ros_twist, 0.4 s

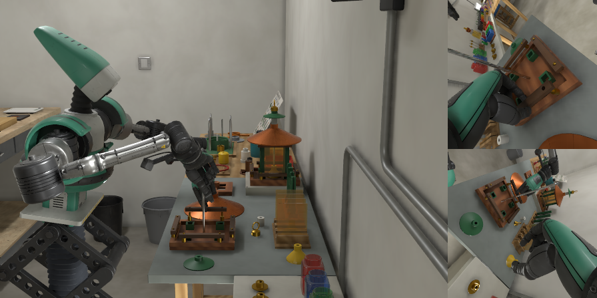R 471 -296 241, 46 5 -89, -13 99 -1, 19, tips 15 23 125, 15 71 125, 6 44 74, -10 40 66, -21 39 59. L 430 78 76, 26 0 -97, -1 100 0, 3, tips 15 -34 125, 16 -61 126, 7 -44 67, -10 -42 60, -22 -40 54. Base. Camera 573 -1692 700, -4 97 -23, 100 4 -1

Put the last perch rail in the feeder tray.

right_twist: {linear: {x: 0.000, y: 0.000, z: 0.000}, angular: {x: 0.00, y: 0.00, z: 0.00}}
right_gripper: {position: 0.020}
right_thumb: {thumb_x: 0.000, thumb_y: 0.000, thumb_z: 0.000}
right_index: {index_x: 0.000, index_y: 0.000, index_z: 0.000}
right_middle: {middle_x: 0.000, middle_y: 0.000, middle_z: 0.000}
right_ring: {ring_x: 0.000, ring_y: 0.000, ring_z: 0.000}
right_little: {little_x: 0.000, little_y: 0.000, little_z: 0.000}
left_twist: {linear: {x: 0.000, y: 0.002, z: -0.023}, angular: {x: -0.02, y: 0.00, z: 0.01}}
left_gripper: {position: 0.000}
left_thumb: {thumb_x: 0.000, thumb_y: 0.000, thumb_z: 0.000}
left_index: {index_x: 0.000, index_y: 0.000, index_z: 0.000}
left_middle: {middle_x: 0.000, middle_y: 0.000, middle_z: 0.000}
left_ring: {ring_x: 0.000, ring_y: 0.000, ring_z: 0.000}
left_little: {little_x: 0.000, little_y: 0.000, little_z: 0.000}
cmd_vel: {linear: {x: 0.000, y: 0.000}, angular: {z: 0.000}}
